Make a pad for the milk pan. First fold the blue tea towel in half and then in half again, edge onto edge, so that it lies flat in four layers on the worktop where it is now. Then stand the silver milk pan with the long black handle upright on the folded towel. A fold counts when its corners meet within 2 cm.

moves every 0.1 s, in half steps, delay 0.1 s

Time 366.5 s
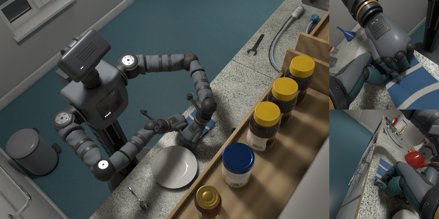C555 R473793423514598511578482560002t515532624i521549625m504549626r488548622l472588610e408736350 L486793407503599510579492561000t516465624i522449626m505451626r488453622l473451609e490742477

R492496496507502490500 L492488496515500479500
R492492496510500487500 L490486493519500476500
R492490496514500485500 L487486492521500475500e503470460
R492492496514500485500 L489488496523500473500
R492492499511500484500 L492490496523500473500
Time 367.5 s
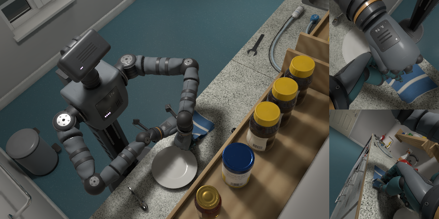C555 R472789421536589529571454553002t515533624i521549625m503549627r488548622l472588610e395751344 L484788405543580542563440549000t516465624i522449626m505452626r488453622l473451609e489732460

hold
hold
hold
R499502506498500504500 L500502503493502510500
R500504507494500509500 L504502505485502521500
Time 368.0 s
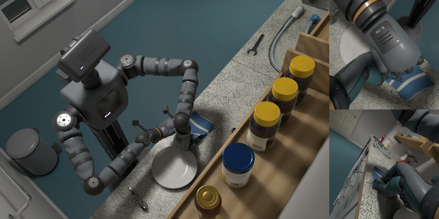C555 R472789421537588529570453554002t515533624i521549625m503549627r488548622l472588610e394752344 L484788405545578543562438548000t516465624i522449626m505452626r488453622l473451609e489731457

R503504508492500513500 L506502508481500524500
R503504508491500514500 L506504508479500525500
R502504506488500514500 L506504508479502528500
R501504504490500513500 L508506507479502528500
R501506504488502514500 L508508507479500525500
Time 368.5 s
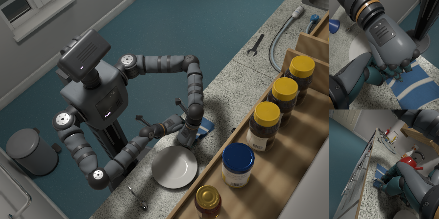C555 R473790423526594521575467558002t515532624i521549625m503549627r488548622l472588610e401744346 L485790406523594526575466557000t516465624i522449626m505451626r488453622l473451609e490736469

R502506506488502517500 L508510507481500524500e499516528
R504506505489500516500 L508510507481500522500
R502506503491500512500t505536484m502488493 L508508504483498518500t504464483r500499500
Rt503526490i499488494m501496496r500502499l500499500 Lt502474489i498513494m499504496r499493501l498494501
R496502501498502501500t501506498i500509501m501510499r499513500l500493501 Lt500496498i499495499m499490498r499485501l498486501
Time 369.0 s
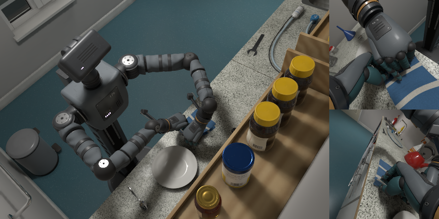C555 R474792424513598512578482560002t514532624i521549625m502549626r487548622l472588610e409735351 L487792407503599509579492561000t516465624i522449626m505451626r488453622l473451609e490741477

Rt501491500i500519500m500522500r498523502l502485500 L497500500500502500500t499513500i499481499m499476501r499474502l499479501
R496500501500500500500t500487501i500523500m501517500r500520500l501491499 Lt499517501i500480499m500482500r500481500l501480499
Rt500485501i498518499m501515499r500512500 L496500501500500500500t499517501i500483499m500485499r501490499
Rt500493501i499508500r501505498l499503499 Lt500507501i500493500m500495499r501497498
R497498500t500498500i499501500m500503500r501502499l499501499 Lt500501500i500499500m500498500
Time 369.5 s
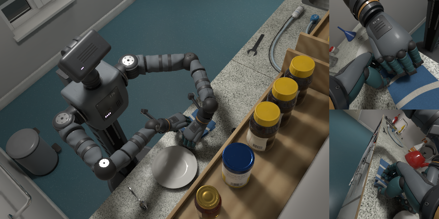C555 R474793423513599511579483559035t515522624i521573625m504571625r487571622l473575610e409735351 L487792407503600509579492561036t515479624i521427625m504428625r487429622l472426609e490741477

hold
Rt500501500
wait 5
L496500501
hold
hold
L497500500
R497496500 L497496500
R497484500 L497484500
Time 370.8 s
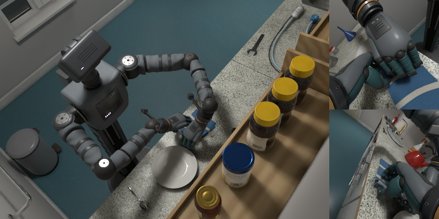C555 R474792423513599511579483559036t515521624i521572625m504572625r488573621l472575609e409735351 L487793407503600509579492561037t515479624i521427625m504427625r488427621l472425609e490741478

R497468500 L497468500
R494458499 L496458498
R494456499 L496454498
R496460501497500500500 L494458499
R496468501 L497468500
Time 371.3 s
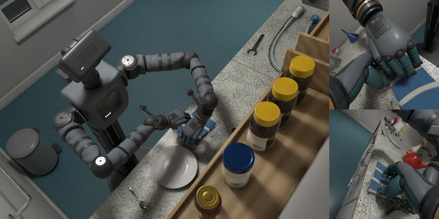C555 R474784423513598511579483559036t515521624i521572625m504572625r488573621l472575609e408729351 L487784407503600509579492561037t515479624i521427625m504427625r488427621l472425609e490738477

R496482501e498480501 L497482500
Re501494502
hold
hold
hold
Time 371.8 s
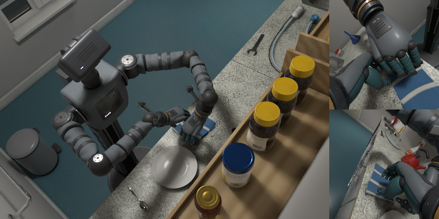C555 R474780423513599510579484560036t515521624i521572625m504572625r488573621l472575609e408725351 L487780407503600509579492561037t515479624i521427625m504427625r488427621l472425609e490736477

hold
hold
R497500502
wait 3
R484492495 Lt500495500i500504500m500505500r500505500l500505500
R468486491
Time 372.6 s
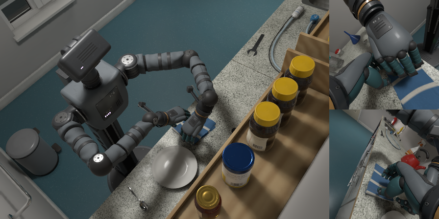C555 R474780423513599510579483560036t515521624i521572625m504572625r488573621l472575609e408725351 L487780407503600509579492561037t515479624i521427625m504427625r488427621l472425609e490737477

R458482487 Li500504500m500505500r500505500l500505500
R452480486 Lt500496500i500504500m500505500r500505500l500505500
R452478486 Li500504500m500505500r500505500l500505500
R456480488 L497500502500498500500t500496500i500504500m500505500r500505500l500505500
R463484490 L500508510496496501500t500496500i500504500m500505500r500505500l501505500
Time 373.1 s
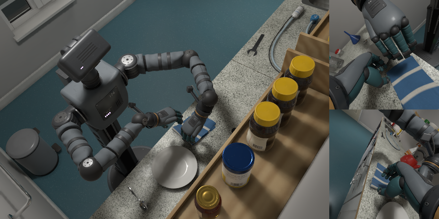C555 R463775420514599510579483559036t515521624i521572625m504572625r488573621l472575609e400722346 L487780407503600509579492561023t515473624i521434625m504435625r488435621l472433609e490737477

R470488493 L500518517491494502500t500496500i500504500m500505500r500505500l501505500
R482492496 L499526523488492501500t500496500i500504500m500505500r500505500l500505500
L499532523487492502500t500496500i500504500
L499536516t500496500i500504500
L496536505t500496500i500504500
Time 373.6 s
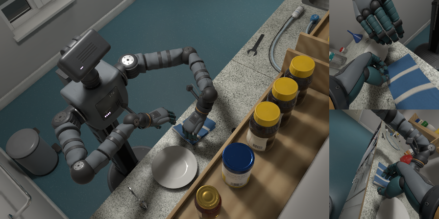C555 R457772418513599510579483560036t515521624i521572625m504572625r488573621l472575609e395720343 L487786411501600501575499566011t515467624i521440625m504443626r488442622l472441609e489740486

L494530499500500500500t500493498i500503499m500503499
L496522498t500499500i500501500m500501500
L495512496t500495498i500502499m500502499
L492504496t501489496i500506498m500503498
L489500496t500501500i500499500m500501500r500502500l500502500
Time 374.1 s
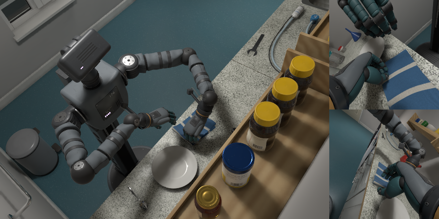C555 R458772418513599510579483560036t515521624i521572625m504572625r488573621l472575609e395720343 L487793411501600500575500566002t515461623i521444625m504445625r488443621l472441609e488743487

L490498493t500498500i500501500m500501500r500506500l500505500
L490498493t501494498i499504499m501502500r500505500
L491498494t501491497
Lt499506502i500498501m500497501r500496500l501496500
Lr500495500
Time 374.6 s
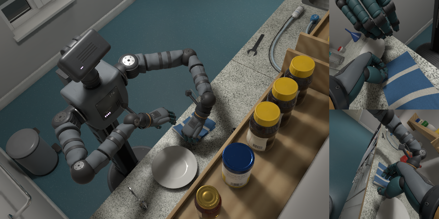C555 R458772418513599510579483560036t515521624i521572625m504572625r488573621l472575609e395720343 L485793410500600500575500566000t516456622i520446624m504448624r488448622l472446609e488743486

hold
hold
hold
hold
L497478500
L498456501500498500500e503480498
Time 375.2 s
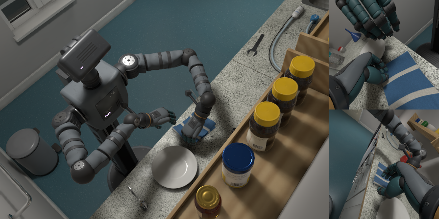C555 R458772418513599510579483560036t515521624i521572625m504572625r488573621l472575609e395720343 L485793410501600500575500566004t514463624i521444625m504444625r488443622l473441609e488743486

L506448508500494500500e500478507
L515452514498486501500e498480517
L518466514496476501500
L518482514496470501500
L519490516497468500500
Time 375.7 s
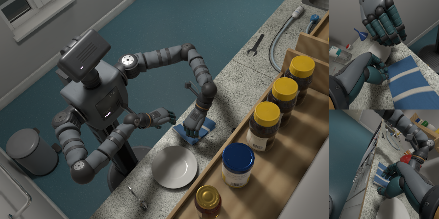C555 R458772418513599510579484560036t515521624i521572625m504572625r488573621l472575609e395721343 L488782412500600498567501574004t514463624i521444625m504444625r488443622l473441609e488738490

L522496519497466500500
L523496521496466501500
L523498521496466501500
L524498519496466501500
L524498519496466501500
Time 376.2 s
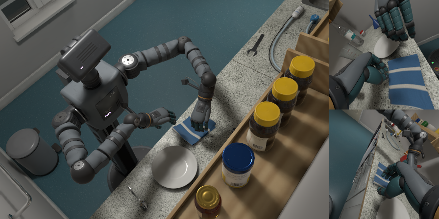C555 R458772418513599510579483560036t515521624i521572625m504572625r488573621l472575609e395720343 L495780417500600495540505592004t514463624i521444625m504444625r488443622l473441609e484737501

L523498521496466501500
L523500521496466501500
L524498519497466500500
L524498519497466500500
L523498521496466501500
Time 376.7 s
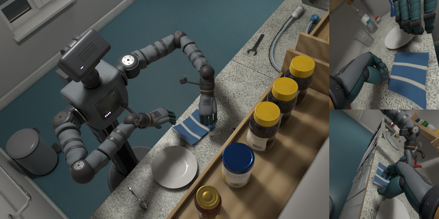C555 R458772418513599510579483560036t515521624i521572625m504572625r488573621l472575609e395720343 L503780422502600491507509599004t514463624i521444625m504444625r488443622l473441609e479736510

L524500522496466501500
L525500521496466501500
L524498519496466501500
L522498519497468500500
L520498517497470500500
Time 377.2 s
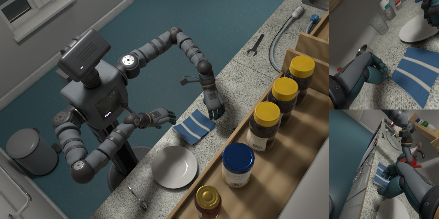C555 R458772418513599510579483560036t515521624i521572625m504572625r488573621l472575609e395721343 L511780428504599488474513596004t514463624i521444625m504444625r488443622l473441609e474735516

L516498515497474500500
L511498512497480500500
L505498506
L500498503500496500500
L497498500
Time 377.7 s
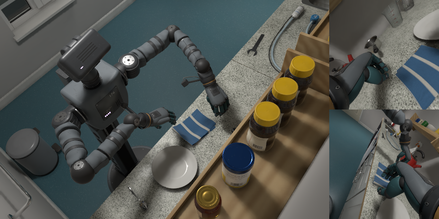C555 R458772418513599510579483560036t515521624i521572625m504572625r488573621l472575609e395721343 L516780431506599486455515588004t514463624i521444625m504444625r488443622l473441609e472735519

hold
Lt501500500
Lt514495500i501486503m500494502r500499500
L497500500t537480491i503456500m499469507r499485504l498495501
Lt547464476i504436488m499436500r497457502l493482501
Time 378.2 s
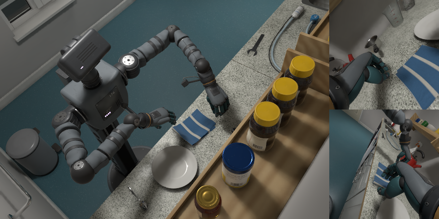C555 R458772418513599510579483560036t515521624i521572625m504572625r488573621l472575609e395721343 L516780431507599487455515588008t522461625i521436627m504440627r487442622l473441609e472735519

Lt535452462i505431471m500423484r495428486l487456492
Lt506450457i503454472m501440475r497434478l488447480
Lt493466470m501465476r499460480l494460480
Lt491485487i500497497m501489491r500486489l498484489
Lt499501502i496512511m500505504r500496496l499497496
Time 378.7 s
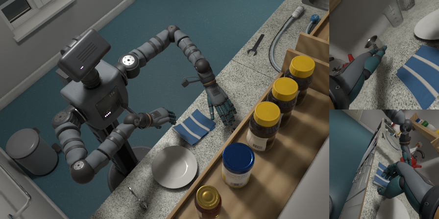C555 R458772418513599510579483560036t515521624i521572625m504572625r488573621l472575609e395721343 L516780431506599487455515588029t560398575i527358599m504352607r483362605l459383592e472735519

Lt497514510i491541526m500546520r500521512l500508505
Lt489528513i491571526m500589502r504571512l507540513
Lt476540508i496577513m502591465r507595478l516571493
Lt469544496i499552501m503557453r506572451l517566467
Lt477531494i500522497r504530455l506538460
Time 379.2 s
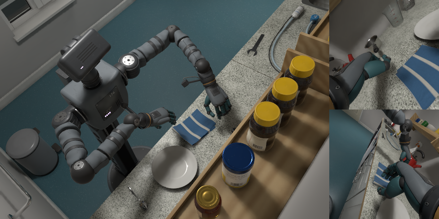C555 R458772418513599510579483560036t515521624i521572625m504572625r488573621l472575609e395721343 L516780431506599487455515588000t541430588i517436628m505449598r488447603l473441598e472735519

Lt487516494i499505499l504509475
Lt494504496i500503499m500501494r500501493l504501492
L497500500t496503498i501505498r500500495l502500495
L498512501m500500496l501499496
L498526504t499503500l500499497
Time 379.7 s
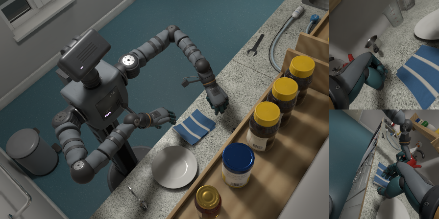C555 R458772418513599510579483560036t515521624i521572625m504572625r488573621l472575609e395721343 L516780431507599486455515588000t522454580i517451625m506456575r490460567l478462562e472735519

L498536504500502500500
L499540506
L498540501
L497540500i499500501
L494532499
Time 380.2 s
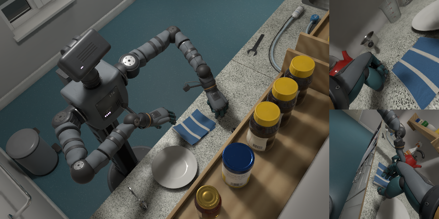C555 R458772418513599510579483560036t515521624i521572625m504572625r488573621l472575609e395721343 L517791432506599487455515588000t521456580i518452624m506456574r490460566l478461560e472736518

L494522499i500501500
L494512495
L492502493
L491498492
L491498492
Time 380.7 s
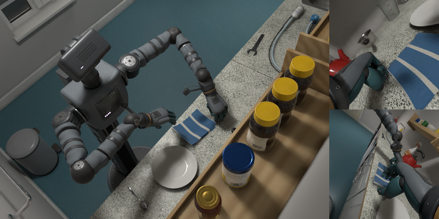C555 R458772418513599510579483560036t515521624i521572625m504572625r488573621l472575609e395721343 L516795431506599487455515588000t521456580i517452624m506456574r490460566l478461560e473737517

L492498493
L492498493
L491498492
L492498493
L494498495
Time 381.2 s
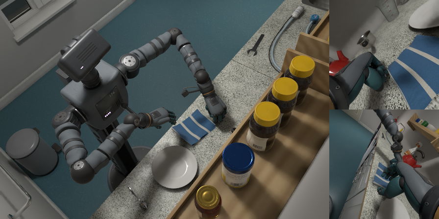C555 R458772418513599510579483560036t515521624i521572625m504572625r488573621l472575609e395721343 L514795429506599487455515588000t521456580i517452624m506456574r490460566l478461560e474737517

hold
hold
L497500500
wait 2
L504498515500500497500
L507496530
L493498535
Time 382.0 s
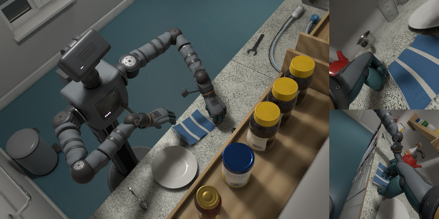C555 R458772418513599510579483560036t515521624i521572625m504572625r488573621l472575609e395721343 L515795430507599487456515588000t521456580i517452624m506456574r490460566l478461560e473737517

L478500534
L469500533
L467500529
L468500517
L472500503
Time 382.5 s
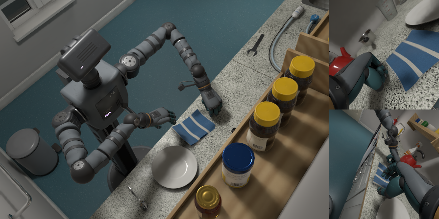C555 R457772418513599510579483560036t515521624i521572625m504572625r488573621l472575609e395721343 L510795440507599487455515588000t521456580i517452624m506456574r490460566l478461560e466734524

L482502496
L488502494
L490500493
L492498493
L492498493
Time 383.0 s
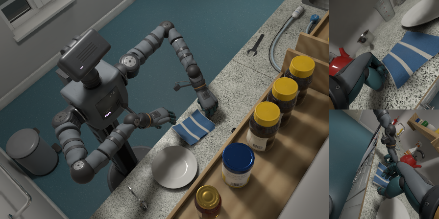C555 R458772418513599510579483560036t515521624i521572625m504572625r488573621l472575609e395721343 L506796439507599487456515588000t521456580i517452624m506456574r490460566l478461560e465733525

L491498492
L490498493
L490498493
hold
hold
